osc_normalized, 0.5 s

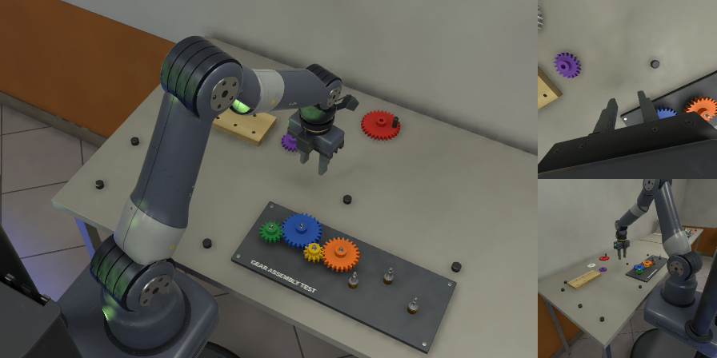R 506 -125 100, 1 -1 -100, -20 -98 0, 38. Base. Camera -330 -480 1177, 54 30 -78, 49 -87 0

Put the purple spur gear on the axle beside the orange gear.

[0.476, 0.446, -0.135, 0.005, 0.005, 0.078, 0.30, 0.000, 0.000, 0.000]
